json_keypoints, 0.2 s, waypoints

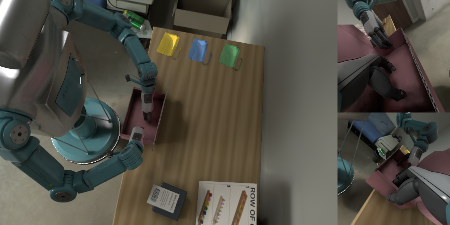R 416 -131 847, 1 0 -100, 8 100 0, 14, tips 14 32 124, 21 60 125, 4 61 123. L 430 18 817, 0 0 -100, -27 96 0, 66, tips 15 -6 125, 21 -86 125, 4 -88 125. Base. Camera 501 -336 1919, 3 31 -95, 99 15 8
{"right": {"points": [415.6, -130.8, 966.6, 414.9, -147.5, 846.5, 417.6, -114.1, 846.6], "thumb": [14.2, 32.3, 124.2], "index": [20.9, 60.3, 124.8], "middle": [4.5, 61.3, 123.3]}, "left": {"points": [430.4, 18.3, 937.0, 418.4, 59.3, 816.8, 441.9, -23.6, 817.1], "thumb": [15.0, -5.8, 124.5], "index": [20.6, -86.1, 125.4], "middle": [4.4, -87.7, 124.7]}, "base": [0.0, 0.0, 0.000]}

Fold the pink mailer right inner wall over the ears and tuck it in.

{"right": {"points": [418.9, -132.4, 1020.1, 414.2, -163.8, 900.1, 421.2, -100.9, 900.1], "thumb": [15.2, 16.9, 124.2], "index": [20.9, 76.8, 124.9], "middle": [4.5, 76.9, 124.6]}, "left": {"points": [429.5, 20.8, 924.0, 416.6, 63.0, 804.2, 440.4, -20.9, 803.9], "thumb": [15.0, -6.4, 124.2], "index": [20.7, -87.0, 125.6], "middle": [4.4, -88.1, 125.2]}, "base": [0.1, 0.0, 0.000]}
